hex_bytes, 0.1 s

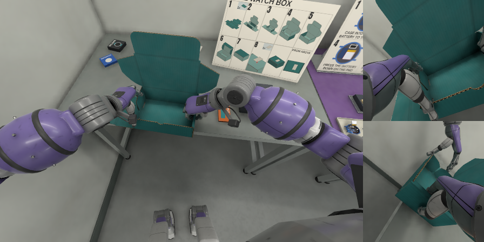R 51 498 303, 1 98 19, -99 -1 13, 5, tips 16 38 124, 21 58 125, 4 58 125, -12 58 121. L -165 458 320, 8 98 17, -6 18 -98, 96, tips 15 17 120, 21 -106 124, 4 -106 126, -13 -106 121. Base. Head -6 60. Camera 1388, 0 87 50, 100 0 0

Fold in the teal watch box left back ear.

8008008007C57B580EFFF800800800800800800800800800800800800800800800800800800000800800800800800800800800800800800800800800800800800
